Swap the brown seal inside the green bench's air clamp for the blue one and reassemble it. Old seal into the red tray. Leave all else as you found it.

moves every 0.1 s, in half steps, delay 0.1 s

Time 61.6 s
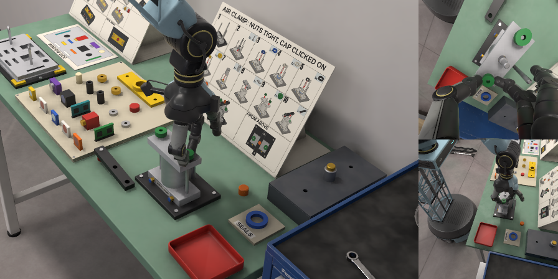C537 R496705514500600500527500596021t500476675i530595675m500521677r470599675e423555476

R500500498500468500500t500499500m500499500r500501500
R500500500500526502500m500500499
R500500500500576502500t500499500
R500500500500600500500t500499500m500500499
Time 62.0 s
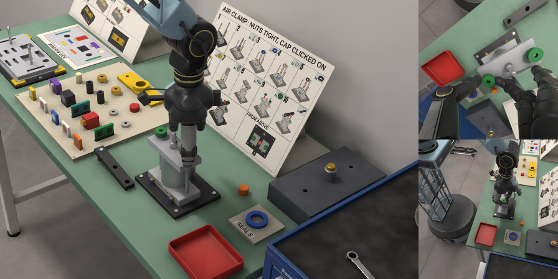C537 R496705514500600500503500600025t500475675i530596675m500523678r470600675e424556472

R498500500500604500500
R500500500500606500500t500499500m500499500
R500500500498606500500
R500498500498604500500
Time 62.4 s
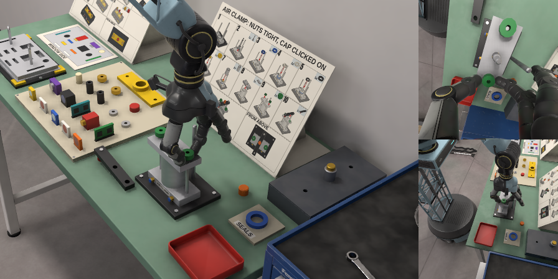C537 R497705514500600500570500571026t500474675i530596675m500524677r470600675e422553482

R498498500500604500500
R500500500500604500500e491498536
R500502500500604500500t500501500
R500500500500598500500i500528481m500501500r500525482
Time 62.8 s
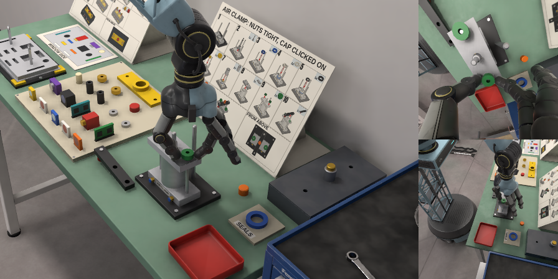C537 R496705514500600500600500503027t500474675i530596675m500524678r470600675e420552491

R500500500500570500500t500499500m500500501
R500500500500532500500t500506498i500520487m500490497r500517487
R500500500500474500500t500513495i500500501m500479492r500502498
R500500500500424500500t500519493i500494505m500473488r500493505
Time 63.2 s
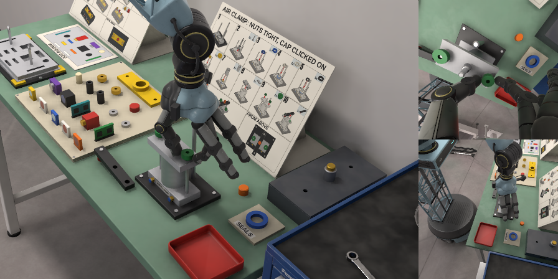C537 R496705514500600500589500454025t500474675i530621659m500523678r470622660e419552497

R500498500500400500500i500492506r500492506
R500498500500394500500i500492506m500474489r500492506
R500498500500394500500i500492505r500492505
R500498500500396500500i500492505r500492505
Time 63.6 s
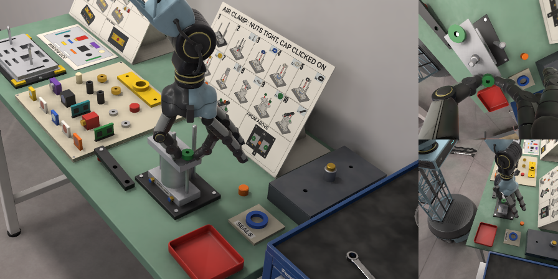C537 R497705514500600500599500515021t500476675i530614666m500521677r470614665e420553490

R500498500500396500500i500492505r500492505
R500498500500396500500i500492505r500492505e511506448
R500498498500396500500i500492505r500492505
R500498498502396500500i500493504r500491504
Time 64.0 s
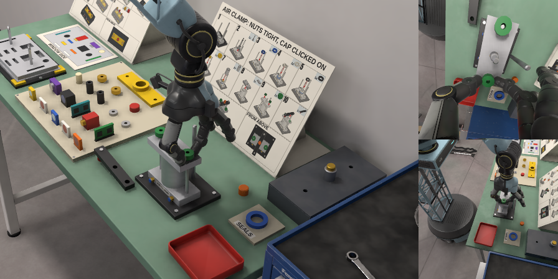C537 R497705514500600499561500579021t500476675i530604672m500521677r470605671e422554481

R500498500500402500500t500513496i500497501m500480492r500495502
R500498498500430500500t500504499i500502499m500493498r500502499
R500498500500468500500t500499500i500504498m500499500r500506497
R500500498500526500500i500504498m500500499
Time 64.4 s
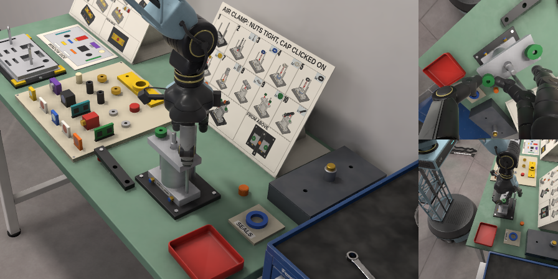C537 R497705514500600500499500600022t500476675i530598675m500522677r470598675e424556472

R498500500500576502500t500499500m500500499
R500500500500600502500
R500500500500606500500
R500500500500606500500
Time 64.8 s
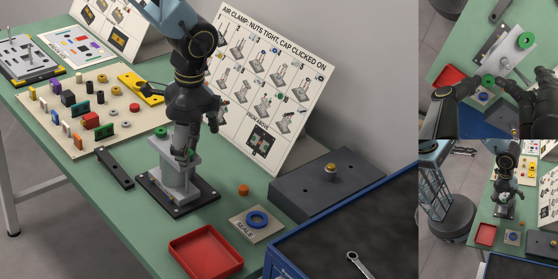C537 R497705514500600500538500592026t500475675i530602673m500524677r470603672e423555477

R498500500500604500500m500498500
R500500500500604500500t500500499e489494540
R500500500498604500500
R500500500498604500500
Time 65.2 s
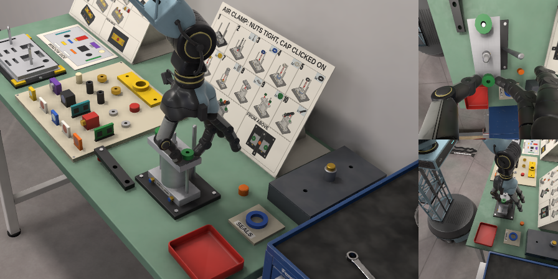C537 R496705514500600500592500540025t500474675i530602673m500523677r470603672e421553487

R498500502500602500500
R500500500500598500500t500497501i500522484m500499501r500522485
R500500500500572500500t500501501i500521485m500495499r500521486
R500500500500540500500t500508498i500512492m500484494r500511493
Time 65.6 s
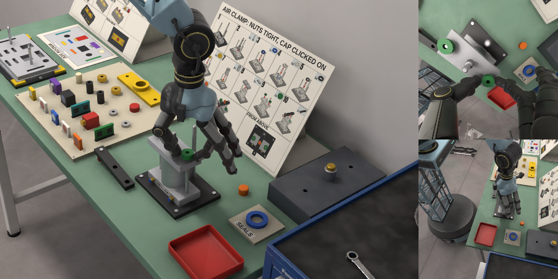C537 R496705514500600500595500467026t500473674i530606670m500523678r470608670e419552496

R500500500500516500500t500516495i500494504m500475489r500497503
Rt500516494i500492506m500474488r500492506
R498498500t500517494i500492506m500474489r500492506
Ri500492505r500492506
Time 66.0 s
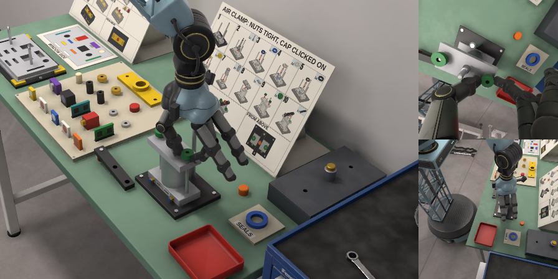C537 R497706514500600500587500450021t500475675i530614665m500520677r470616664e419553498

R498498500500498500500i500492505r500492505
R500496500500490500500i500492505r500493504
R500492500500476500500i500492505r500497502
R500492500500444500500i500492505r500494503
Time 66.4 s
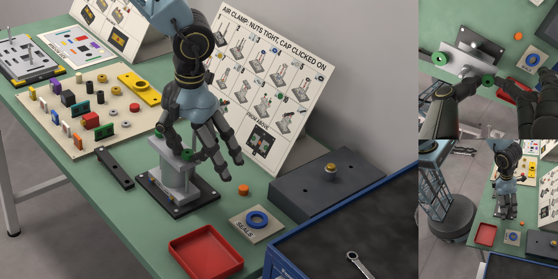C537 R497705514500600500588500452021t500476675i530606671m500520677r470606671e418552498

R500494500500412500500e506498459
R500494500500396500500i500496502m500473488r500496502
R500498498500394500500r500496502
R498502500500396500500r500496502
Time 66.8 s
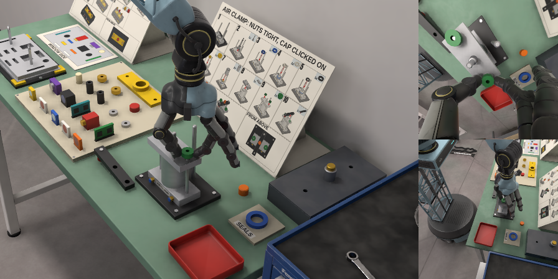C537 R497704514500600500600500505021t500476675i530598675m500520677r470601674e419552491

R498500500500396500500
R500500500500396500500
R500500498500396500500i500499500r500498501
R500500498500396500500e513510446
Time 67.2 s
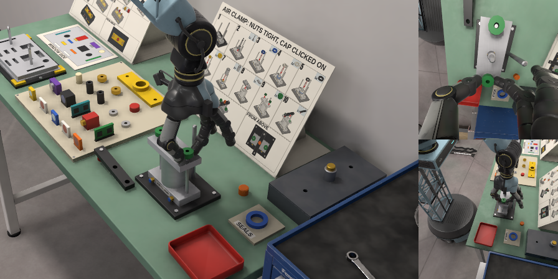C537 R497705514500600499568500573021t500476675i530597676m500520677r470598675e421553483

R500500498500396500500
R500494498500418502500i500499500r500498500
R500482498500458502500
R500468498
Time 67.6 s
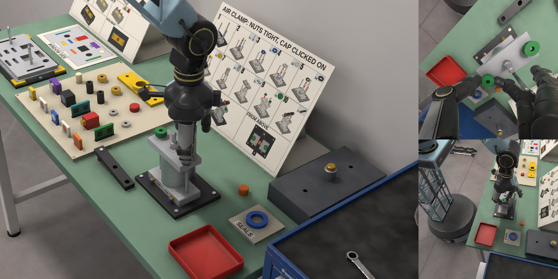C537 R497704514500600500505500600021t500476675i530595676m500520677r470596676e424555473

R500458500
R498444500500506500500
R499424496500512500500
R498410488500520500500
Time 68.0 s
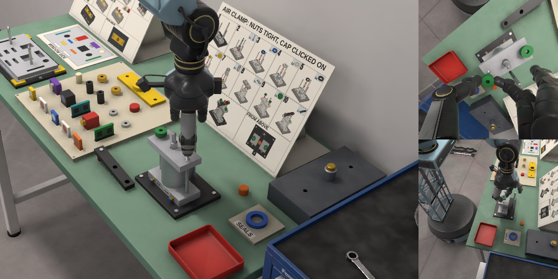C537 R497696514500600500501500600021t500476675i530595676m500520677r470595676e419552472

R497406478500530500500
R495420464500538502500
R493440448500540502500
R491478437500538502500
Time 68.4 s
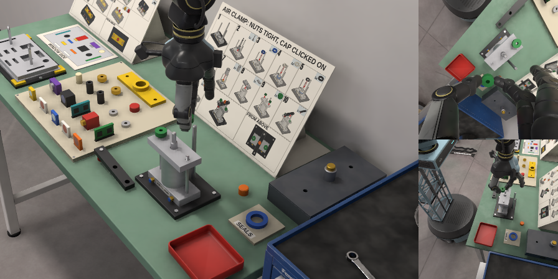C537 R496678509500600500520500598021t500476675i530595676m500520677r470595676e407544472

R491524437500538500500
R491562447500540500500
R495582460500540500500
R496588470498540500500
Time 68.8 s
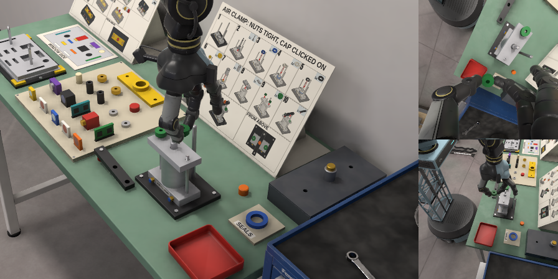C537 R494680497500600500547500588021t500476675i530595676m500520677r470595676e404543470

R495590478498540500500
R496590482500540500500e551530501
R498592486500540500500e553534503
R498594488500540500500
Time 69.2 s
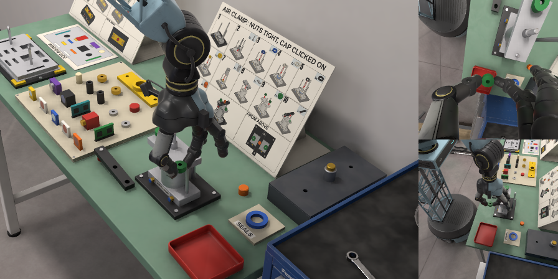C537 R493699492500600500571500571021t500476675i530595676m500520677r470595676e414548471

R499592494500540498500
R497592496500538498500
R497596496500532498500
R500586498500524498500
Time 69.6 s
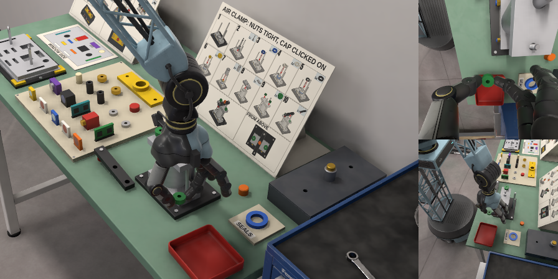C537 R493718490499600500588500547021t500476675i530595676m500520677r470595676e426557473

R500562498
R498534500500504498500
R498514500
hold
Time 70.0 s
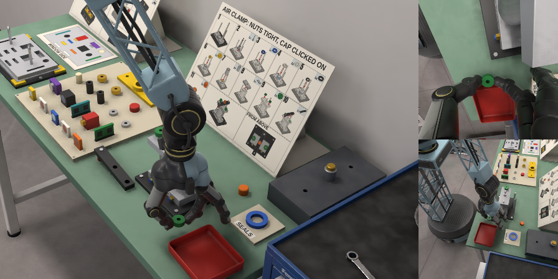C537 R493732490500600500593500537021t500476675i530595676m500520677r470595676e434564476

hold
hold
R500514500504500501500t500514495m500477490
R500528500508500503500t500512496m500479492
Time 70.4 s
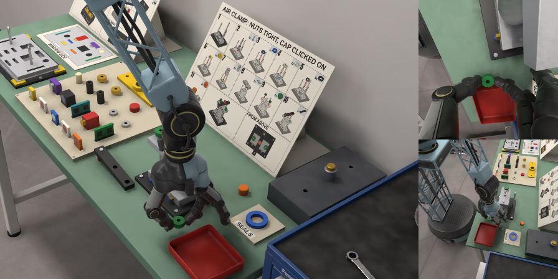C537 R493733490500600500593500537021t500476675i530595676m500520677r470595676e434564476

R502530498506500503500t500511496m500480492
R502520498m500482493
Rt500510496
R498506500t500510497m500483494
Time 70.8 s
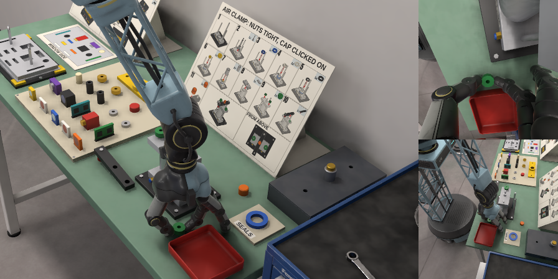C537 R493738490499600504593500537021t500476675i530595676m500520677r470595676e438568473

hold
Rt500509497m500484494
hold
R498504500
R498502500t500507498m500488496
Rt500502500m500496499
Rt500499500m500501500
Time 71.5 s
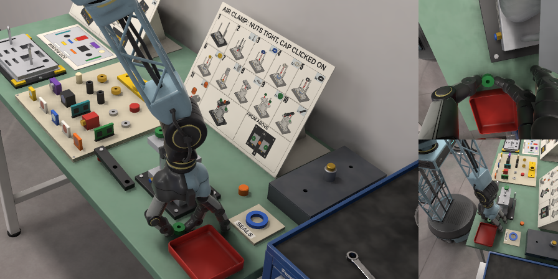C537 R493738490499600504593500537022t500475675i530595676m500520677r470595676e438568473

R500502500
Rt500499500
Rt500499500m500501500
Rt500497500i500502499m500503500r500502499
Rm500503500
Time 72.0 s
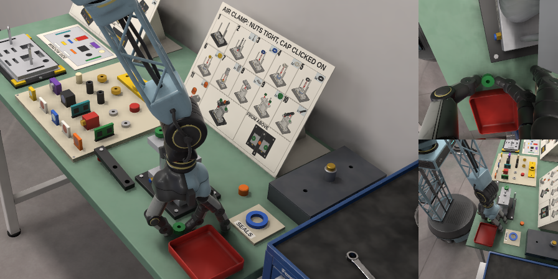C537 R493738490499600504593500537025t500474675i530595676m500522677r470595676e438568473

Rt500496500m500503500
hold
R498496500
R498474500
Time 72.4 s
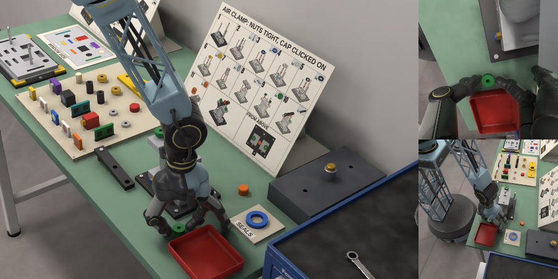C537 R493738490499600504593500537030t500471674i530596675m500525677r470596675e438568473

R500446500i500508496m500502501r500508496
R499418506500508500500t500500501i500518490r500518490
R496406515500516500500t500499501i500527482r500527482
R492404527498526500500t500499501m500499500
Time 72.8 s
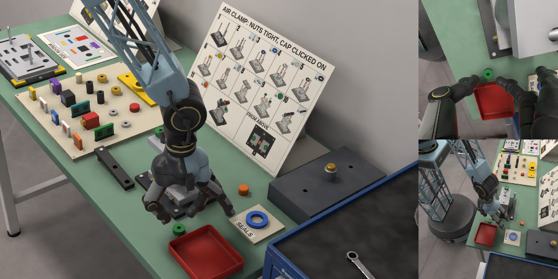C537 R493725491499600504594499534033t500470675i530608669m500526678r470608669e432562473

R489408538498532500500t500503500i500509493m500493498r500509493
R487416552498536502500t500501501i500504497m500501500r500504497e440454536
R484422561498536502500
R481430569498536502500m500504501
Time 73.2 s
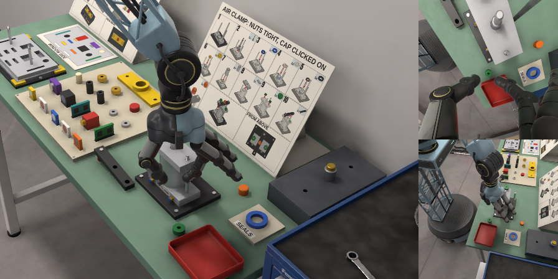C537 R490707499500600503599500511030t500471676i530624658m500524677r470624658e418551479

R478438578498536500500
R477446584498534500500
R477456586496534503500
R476468592498534502500
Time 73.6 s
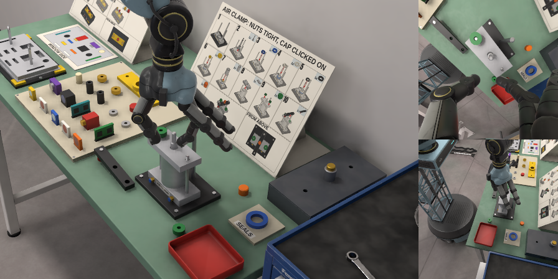C537 R486694515501600501599499485033t500470676i530625657m500527678r470624657e407544489

R476484592498532502500
R478510576498524500500
R485532553500512500500
R494542527500504500500
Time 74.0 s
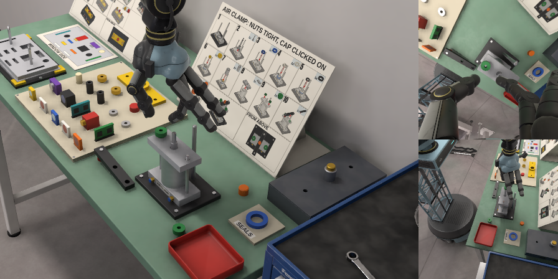C537 R481693533500600499594500465033t500470676i530625657m500527678r470624657e404543499

R499538508
R500522500
hold
R500500500
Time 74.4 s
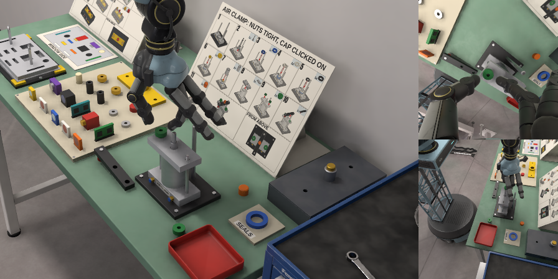C537 R481699535500600499593500464033t500470676i530625657m500527678r470624657e408546502

hold
R500504500
R500516502
R500528502
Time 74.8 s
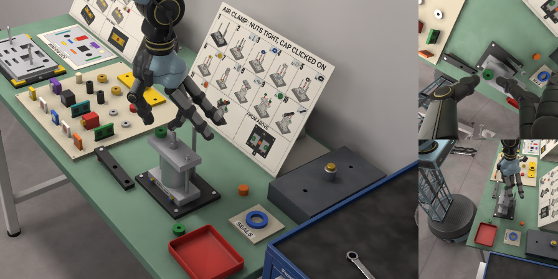C537 R481700535500600500593500464033t500470676i530625657m500527678r470624657e408546502

R500530502
R500520500
R500510500
hold
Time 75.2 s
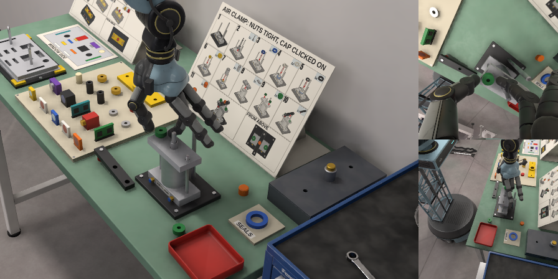C537 R481705535500600500593500464033t500470676i530625657m500527678r470624657e411549504

hold
Rt500503500m500498500
Rt500506500m500495500
hold
Rt500503499m500497499
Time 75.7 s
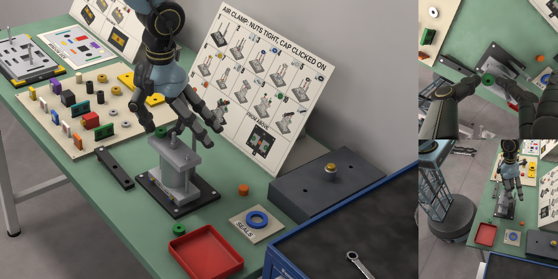C537 R481705535500600500593500464027t500474676i530625657m500524678r470624657e411549504

Rt500508497i500498502m500488496r500496503
Rt500515494i500494505m500478491r500493506
Rt500518493i500491508m500474489r500492506
Rt500518493i500492507r500492506
Ri500492506r500492506
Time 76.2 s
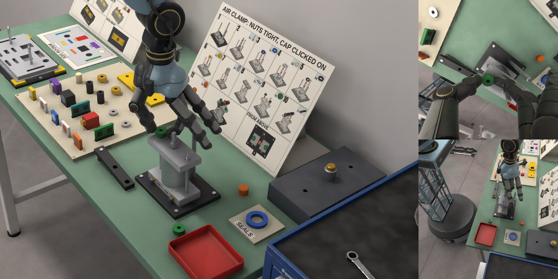C537 R481705535500600500593500464022t500476675i530619662m500521677r470619662e411549504

Rt500517494i500492506r500492505
Rt500512496i500494504m500483494r500492505
Rt500507498i500497502m500490497r500492505
Rr500492505
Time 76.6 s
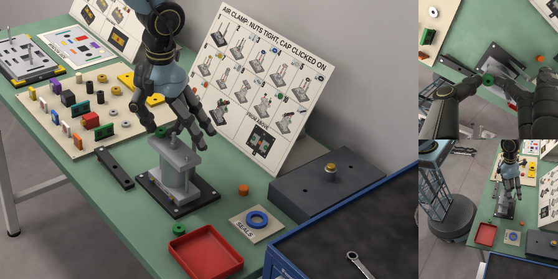C537 R481705535500600500593500464022t500476675i530609670m500521677r470609669e411549504

Ri500498501r500492505
R500498498m500490497r500491504
hold
Rt500507498i500497501r500495502
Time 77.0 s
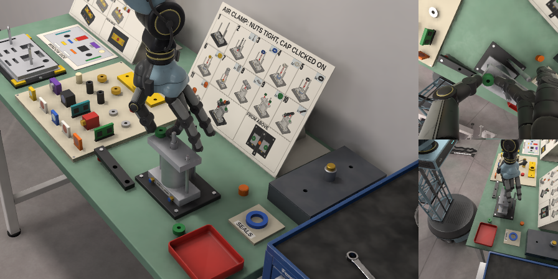C537 R481705535500600500593500464023t500476676i530606671m500522678r470599674e411549504

Rt500508497i500497502m500488496
Rt500509497i500496502m500486495
R500498500500478500500t500510497i500496502
R500498500500438500500t500512496i500498501m500484494e512500468
R500498498500408500500i500498501m500482493
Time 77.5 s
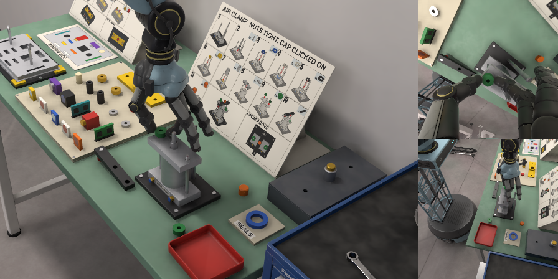C537 R481705535500600500595500469023t500476676i530601674m500522678r470594676e412549504

R500498498500396502500t500513496i500497501m500481493
R500498500500394502500i500498501m500482493
R500498500502396500500t500512496i500498501
R500498500502396500500t500511496i500497501m500484494
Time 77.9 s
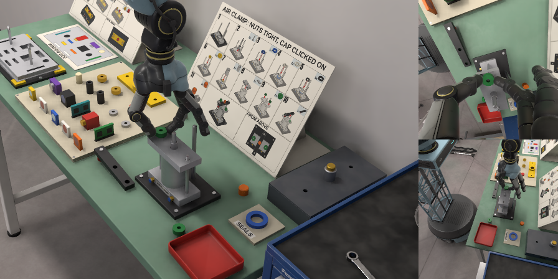C537 R481705535500600499592500539022t500476676i530598675m500521678r470594676e415550495

R500498500500396500500t500510496i500498501m500485494
R500498500500396500500i500498500m500485495
R500498500500396500500i500499500
R500498500500396500500e522514451
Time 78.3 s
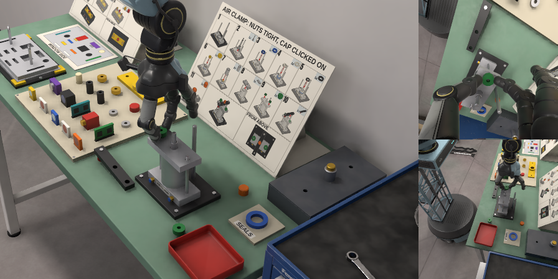C537 R481705535500600500540500591022t500476676i530596676m500521678r470594676e418551487

R500498500500414500500t500505498m500492497
R500498500500446500500t500500501i500501500m500500499
R500498500500496500500t500499500m500501500
R500500502500554500500
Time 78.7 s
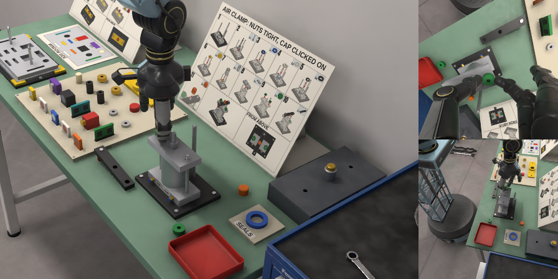C537 R481705535500600500481500598023t500476676i530595676m500523678r470594676e422553479

R500500500500592500500t500499499
R498500500500604500500t500499500m500501500
R498500500500604500500t500498500
R500500500500604500500
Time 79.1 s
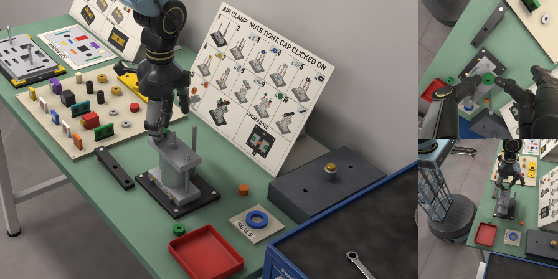C537 R481705535500600500534500594026t500474676i530596676m500524678r470594676e419551486

R500498500500604500500
R500498500500604500500i500512494r500513494e485494534
R500500500500604500500i500517490r500520489
R500502500500604500500i500521487m500501500r500523486
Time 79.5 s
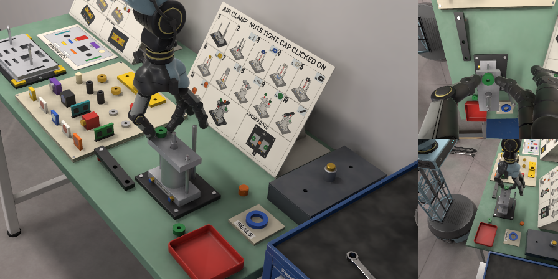C537 R481705535500600500589500545029t500473676i530598675m500525678r470597675e415550494

R498500500500604500500i500517488r500515489
R498498500500586500500t500504500i500513489m500497500r500512490
R500498500500556500500t500503499i500506494m500496499r500507494
R502500500500504500500t500508497i500501499m500487496r500501500
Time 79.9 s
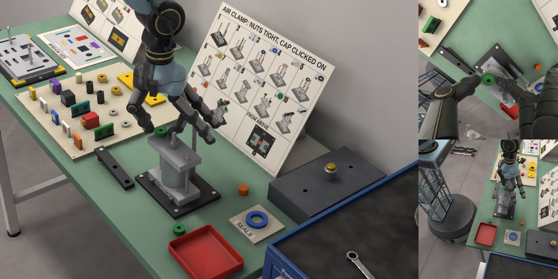C537 R481705535500600500597500475029t500473676i530621660m500525678r470619661e412549502

R500500500500446500500t500514495i500498502m500478492r500493505
R500500498500408500500t500518493i500495504m500473488
R500500498500396500500i500493505r500492506
R500500500500394500500t500518494i500493505m500473489r500492505e518504455
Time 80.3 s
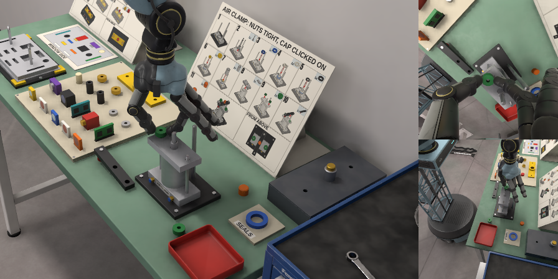C537 R481705535500600500600500501021t500476675i530618663m500521677r470617663e413549499

R500498500500394500500i500493505r500492505
R500498500500396500500i500492505r500492505
R500500500500396500500t500516494m500474489r500492505
R500500500500396500500t500514495m500478491r500493504
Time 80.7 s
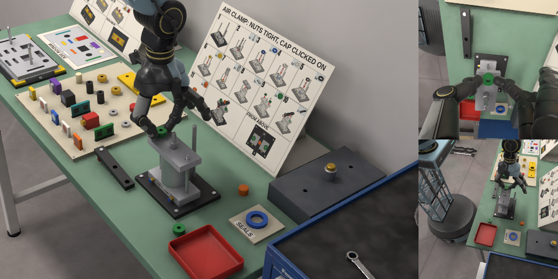C537 R481705535500600500571500570021t500477675i530609670m500521677r470608669e417550491

R500500500502396500500t500513495i500496502m500480492r500492504
R500500500502396500500t500512496i500496502m500481493r500493504e523514448
R500500500500414500500t500506498i500499501m500490497r500498501
R500500500500446500500t500501500i500502499m500499500r500504498
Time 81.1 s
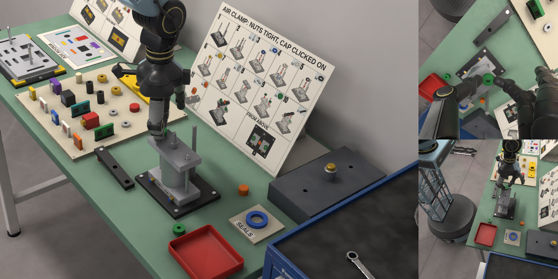C537 R481705535500600500504500600021t500477675i530602673m500521677r470599674e420552482

R500500500500496500500t500499500m500500499
R500500500500554500500m500500499
R500502500500592500500t500499500m500500499
R500500502500604500500m500501500
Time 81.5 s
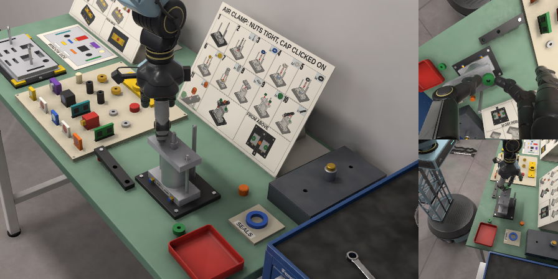C537 R481705535500600500497500600025t500475676i530604672m500523678r470602672e421553481

R500500500500604500500t500499499
R500500500500604500500
R500500500500604500500t500499499e483494535
R498498500500604500500
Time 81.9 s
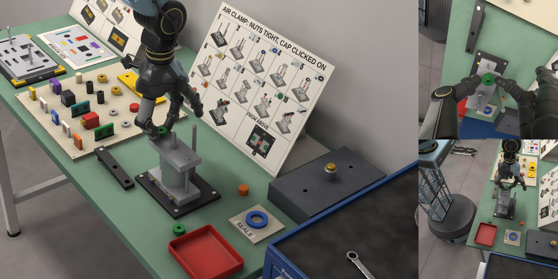C537 R481705535500600500566500575027t500474675i530604672m500524678r470603672e417550491

R500500498500604500500
R500500500500604500500t500500501i500501499r500502499
R500500502500604500500
R500498500500586500500t500501501i500520485m500498500r500522485
